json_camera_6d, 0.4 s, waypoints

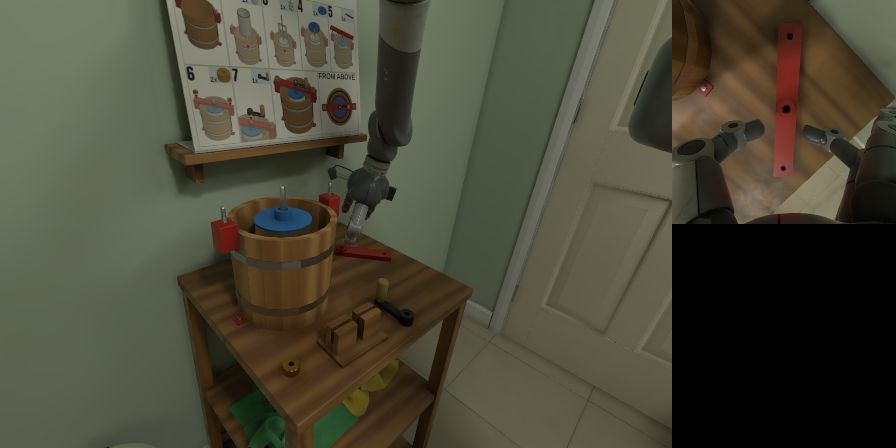R 36 25 844, -30 85 43, 13 -40 90, 46, tips 0 -37 163, 30 122 159, 0 33 159, -30 122 159. Base. Camera 438, 5 -90 -42
{"arm": {"position": [0.036, 0.025, 0.844], "rotation": [-0.944, -0.331, -0.009, 0.133, -0.405, 0.905], "gripper": 0.046, "thumb": [0.000, -0.037, 0.163], "index": [0.030, 0.122, 0.159], "middle": [0.000, 0.033, 0.159], "ring": [-0.030, 0.122, 0.159]}, "base": [0.000, 0.000, 0.000]}

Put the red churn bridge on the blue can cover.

{"arm": {"position": [0.019, 0.037, 0.855], "rotation": [-0.969, -0.245, 0.028, 0.138, -0.446, 0.884], "gripper": 0.047, "thumb": [0.000, -0.036, 0.158], "index": [0.030, 0.124, 0.157], "middle": [0.000, 0.034, 0.160], "ring": [-0.030, 0.126, 0.156]}, "base": [0.000, 0.000, 0.000]}
